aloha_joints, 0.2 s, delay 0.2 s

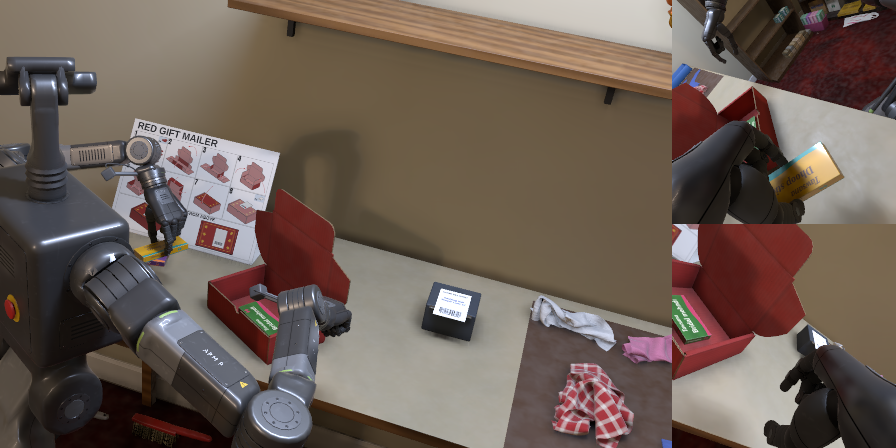R joints 25 76 -32 130 52 -49 32, 420 -269 152, 20 7 -98, 91 37 21, 23, tips 15 21 124, 15 73 125, 6 44 74, -10 40 66, -22 39 59. L joints 43 63 -40 116 100 -77 -46, 352 219 138, -1 1 -100, -3 100 1, 25, tips 15 -18 124, 15 -72 125, 7 -45 63, -10 -43 56, -22 -41 51. Torso joints 321. Base. Camera -495 -1154 1114, 63 61 -48, 74 -67 12
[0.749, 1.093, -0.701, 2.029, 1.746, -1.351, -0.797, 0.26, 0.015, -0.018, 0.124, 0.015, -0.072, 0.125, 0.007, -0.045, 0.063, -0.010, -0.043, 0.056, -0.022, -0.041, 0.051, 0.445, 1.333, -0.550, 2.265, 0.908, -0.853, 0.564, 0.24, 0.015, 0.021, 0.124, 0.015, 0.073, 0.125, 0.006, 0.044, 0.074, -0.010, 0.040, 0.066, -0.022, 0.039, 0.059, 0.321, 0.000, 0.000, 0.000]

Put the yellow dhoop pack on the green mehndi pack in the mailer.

[0.862, 0.808, -0.845, 2.112, 1.118, -1.298, 0.157, 0.11, 0.015, -0.030, 0.122, 0.016, -0.060, 0.123, 0.007, -0.045, 0.063, -0.011, -0.043, 0.056, -0.021, -0.041, 0.051, 0.444, 1.334, -0.550, 2.265, 0.909, -0.852, 0.563, 0.24, 0.015, 0.021, 0.124, 0.015, 0.073, 0.125, 0.006, 0.044, 0.075, -0.010, 0.040, 0.066, -0.022, 0.039, 0.059, 0.321, 0.000, 0.000, 0.000]
